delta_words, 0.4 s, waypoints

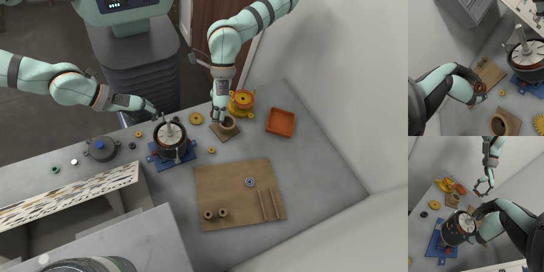R -123 562 337, 27 96 0, 96 -27 -1, 40, tips 13 13 104, 20 65 105, 5 66 105. L 80 564 361, 0 100 0, -13 0 99, 23, tips 14 -22 104, 20 -58 105, 6 -58 105. Base. Camera 760, 7 89 45, 100 -8 0

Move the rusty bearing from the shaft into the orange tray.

R left 41 up 32 near 5 tipnear 1 ccw 17 tipleft 7 open 1t500500500i500501500m500500500 L right 131 down 63 away 42 ccw 23 close 15t501486496i498509498m500507498
